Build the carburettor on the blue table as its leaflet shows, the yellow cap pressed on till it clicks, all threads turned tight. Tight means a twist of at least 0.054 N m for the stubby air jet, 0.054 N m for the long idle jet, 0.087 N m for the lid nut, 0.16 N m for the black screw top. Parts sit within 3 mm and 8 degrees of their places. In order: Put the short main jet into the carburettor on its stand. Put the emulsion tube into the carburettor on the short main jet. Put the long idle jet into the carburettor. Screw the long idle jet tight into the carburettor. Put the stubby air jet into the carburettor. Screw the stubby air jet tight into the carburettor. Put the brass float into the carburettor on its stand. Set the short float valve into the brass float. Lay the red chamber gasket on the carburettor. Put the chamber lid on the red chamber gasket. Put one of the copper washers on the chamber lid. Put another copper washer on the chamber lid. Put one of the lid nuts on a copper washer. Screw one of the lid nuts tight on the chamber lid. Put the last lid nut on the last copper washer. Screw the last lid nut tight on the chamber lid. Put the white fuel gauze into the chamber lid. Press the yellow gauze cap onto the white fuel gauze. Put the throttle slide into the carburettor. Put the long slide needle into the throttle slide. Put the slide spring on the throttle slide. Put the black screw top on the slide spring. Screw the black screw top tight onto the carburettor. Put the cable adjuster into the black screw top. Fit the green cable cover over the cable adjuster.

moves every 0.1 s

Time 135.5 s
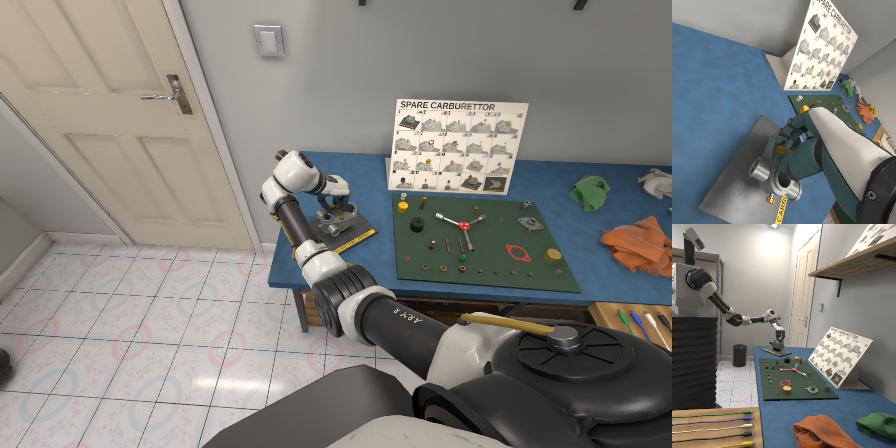C550 R500645394503600503574496567015t514531624i524562625m506561625r490542560l479539555e507608303 E474549

R501498498501450500500t501500501r500498504l500500502
R501498498501449500500m501501501r500499504l500500502
R501498499501448500500m501502501r500500502
R501498500500448500500r500500502l501500502
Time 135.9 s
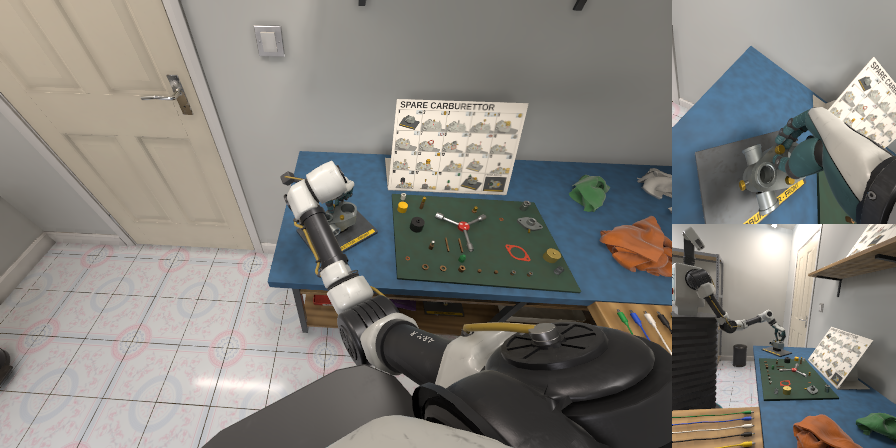C550 R500645394501600505511495599015t515531625i524562625m506562625r490540564l478539558e518619294 E474549

R500498499500448500500r500500501
R500498499500449500500
R500498499500448500500
R500498499500448501500
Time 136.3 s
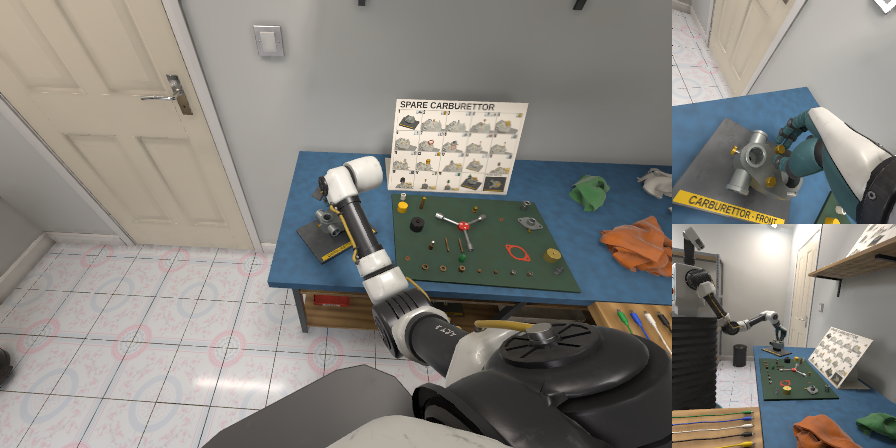C550 R500645394499600504442496581015t515531625i524562625m507562625r490540565l479539559e533620298 E474549

R500498499499448501500
R500498499499448501500t500506500i500495500m500495500r500500501l500500501
R500498500499448501500
R500498500499451501500t500506500i500494500m500495500
